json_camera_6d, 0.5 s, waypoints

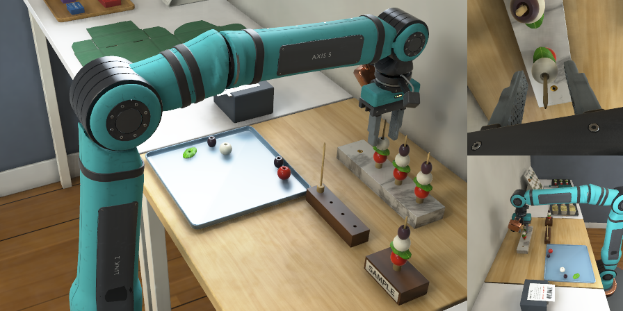R 307 -40 1339, 0 82 57, -89 25 -37, 41. Camera 834, 0 -82 -57
{"arm": {"position": [0.307, -0.040, 1.339], "rotation": [0.450, 0.508, -0.734, -0.893, 0.254, -0.372], "gripper": 0.041}}

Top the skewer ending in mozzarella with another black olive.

{"arm": {"position": [0.239, -0.102, 1.322], "rotation": [0.450, 0.508, -0.735, -0.893, 0.254, -0.371], "gripper": 0.037}}
